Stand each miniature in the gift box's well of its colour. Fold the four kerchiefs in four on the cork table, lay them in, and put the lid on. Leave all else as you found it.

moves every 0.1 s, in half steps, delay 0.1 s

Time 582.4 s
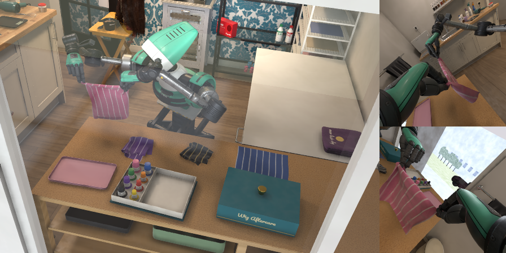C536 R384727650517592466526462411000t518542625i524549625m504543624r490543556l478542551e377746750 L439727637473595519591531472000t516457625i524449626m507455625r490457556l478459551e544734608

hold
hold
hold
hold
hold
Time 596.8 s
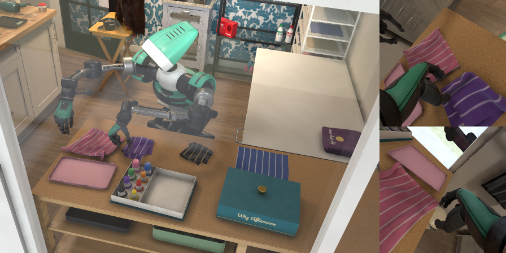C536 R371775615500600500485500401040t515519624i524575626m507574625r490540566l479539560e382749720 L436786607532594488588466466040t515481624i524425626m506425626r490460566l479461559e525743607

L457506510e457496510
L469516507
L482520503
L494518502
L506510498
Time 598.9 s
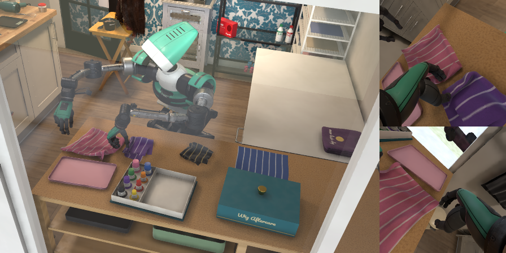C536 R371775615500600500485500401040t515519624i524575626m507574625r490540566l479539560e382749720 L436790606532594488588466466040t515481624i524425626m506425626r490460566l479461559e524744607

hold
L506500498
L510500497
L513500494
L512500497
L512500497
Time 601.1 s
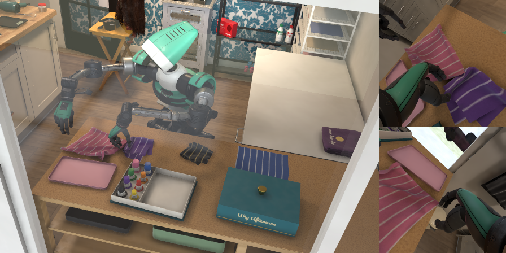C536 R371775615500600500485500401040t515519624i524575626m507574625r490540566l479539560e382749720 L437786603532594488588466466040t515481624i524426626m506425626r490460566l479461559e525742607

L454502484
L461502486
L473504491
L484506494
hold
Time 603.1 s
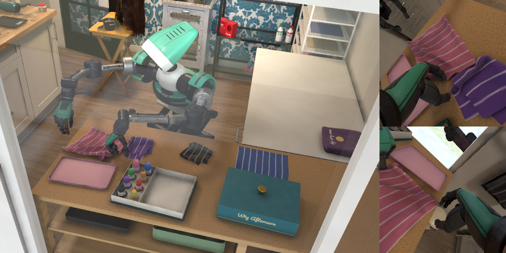C536 R371775615500600500485500401040t515519624i524575626m507574625r490540566l479539560e382749720 L436789593532594488588466466040t515481624i524426626m506425626r490460566l479461559e522744607

L512500492
L508500498
hold
hold
hold
hold
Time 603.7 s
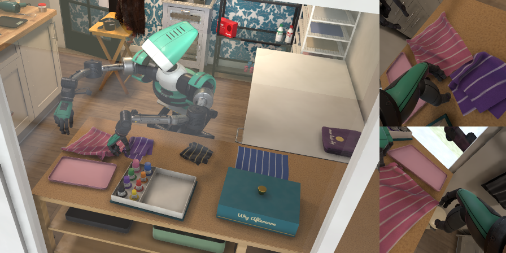C536 R371775615500600500485500401040t515519624i524575626m507574625r490540566l479539560e382749720 L438790592532594488588466466040t515481624i524426626m506425626r490460566l479461559e524744607

R504500501t500494500i500505500m500506500 L501478504501496504500t500505500i500495500m500495500
R509502502t500490500i500510500m500510500 L502458506503490510500t500510500i500490500m500490500
R514504505 L498450507501480512500
R516506506 L494462508501472512500
R516506506 L493476506501468510500
R516506506 L495488504500466508500
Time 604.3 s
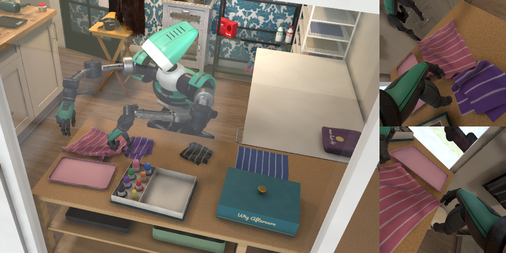C536 R373776615500600500485500401059t515510624i524584626m507584625r490540566l479539560e382749721 L437782593526596492593473477059t515490624i524416626m506416626r490460566l479461559e528742606

R514506505 L497494503498466507500e518488499
R514506505500502500500e497496505 L497496503498466507500
R514506505502504499500 L497494503498466507500
R511502503502506499500 L495494504498466507500
R509504504502506499500 L495494504498466507500
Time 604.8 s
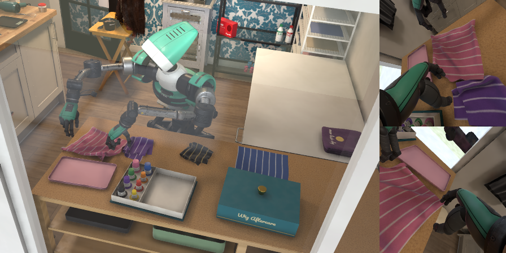C536 R377778616500600500483500401060t515509624i524584626m507584625r490540566l479539560e381749723 L436780594521598498598479506059t515490624i524416626m506415626r490460566l479461559e532740606

R509502502502506499500 L495496504498466507500
R509502504502506499500 L495496504498466507500
R511502503502506499500 L495496504498466507500
R511504503500506500500 L493496504498466507500
R511504503502506499500 L493496504497466505500
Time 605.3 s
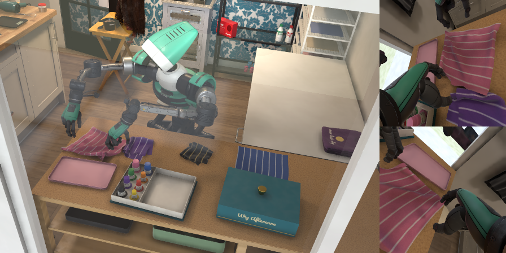C536 R379779617500600502478502402060t515509624i524584626m507584625r490540566l479539560e381749723 L434779595515599502593486534059t515490624i524416626m506415626r490460566l479461559e535739606

R509504504502506499500 L493496506497466505500e495482504
R509504504502506499500 L495496505498466507500
R511504503502506499500 L495494504498466507500
R511504503502506499500 L495496504498468507500
R511504501 L493496504497470505500
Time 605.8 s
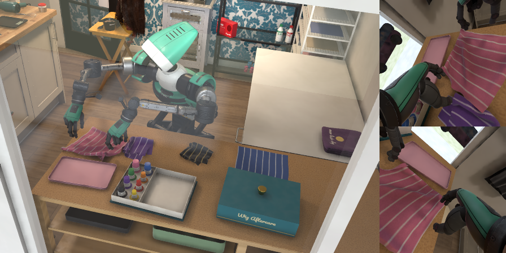C536 R382780618501600503473503404060t515509624i524584626m507584625r490540566l479539560e381749723 L432778596508600504579492561059t515490624i524416626m506415626r490460566l479461559e534736607

R507504502500504500500 L495498504497474505500
R507502502500504500500 L497496503499480504500
R505500503502504499500 L499498502499486502500
hold
hold
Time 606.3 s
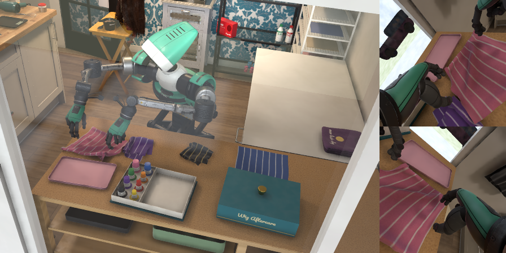C536 R384781618501600504469504405060t515509624i524584626m507584625r490540566l479539560e381749723 L431778597503600503565496576059t515490624i524416626m506415626r490460566l479461559e532735607

L500498500500498500500
hold
hold
hold
R499504498t500505500i500496500m500495500 L499506502500502500500t500494500i500505500m500505500
R497508497 L497514505i500510500
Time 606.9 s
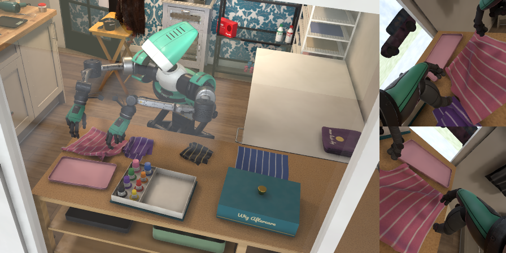C536 R384781618501600504469505405060t515509624i524584626m507584625r490540566l479539560e381749723 L431777597503600503564496577059t515490624i524416626m506415626r490460566l479461559e532735607

R496512493499500498500i500496500 L494522508t500494500i500505500m500506500
R493514491t500506500 L493524510501502502500t500496500i500505500m500506500
R493516491t500501500 L492528508t500496500
R494518493498500499500 L493528506t500499500m500502500
R496518495t500498500 L494528500t500492499i499505499m500504499r500500499l500500499
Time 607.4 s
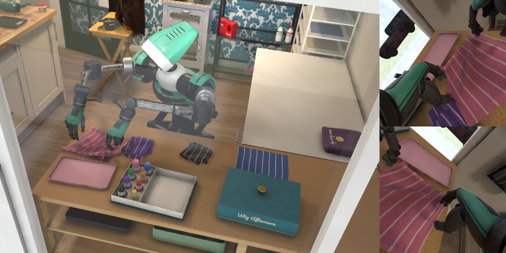C536 R383784616502600504469505405048t515516624i524580626m507579625r490540566l479539560e382751722 L429783598502600503565496576043t515483624i524425626m506424626r490460566l479461559e531737607

R498520499 L493528496t500499500i499501500m500502500r500501500l500500501e494504500
R499520498 L493526490i500499500m500501500l500500501
R500520500 L492522486m500499500r500500501
R500516500e501500502 L491516482t500501500
R501516502 L491510482
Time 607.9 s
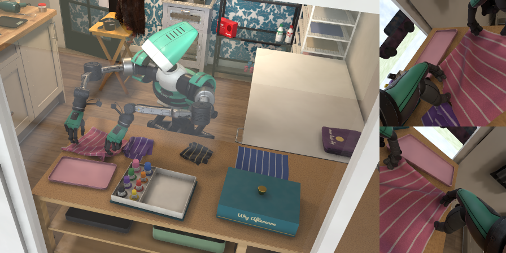C536 R382789615503600503469504405050t515514624i524580626m507579625r490540566l479539560e382753722 L427790597502600503565496576039t515480624i524426626m506426625r490460566l479461560e529739607

R500510500 L492504486l500500499
R501510502 L495504489
R500504500
hold
hold
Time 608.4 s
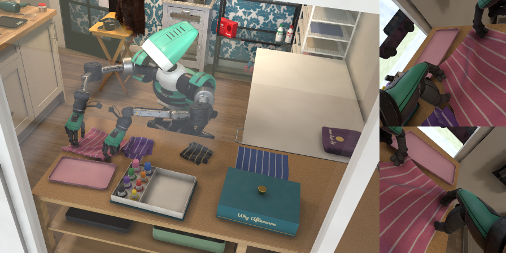C536 R382792615503600503469504405050t515514624i524580626m507579625r490540566l479539560e382754722 L425791593502600504565496576039t515481624i524426626m506426625r490460566l479461559e527740607

hold
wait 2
R502500499 L498502501
R502502499 L498506501
hold
hold
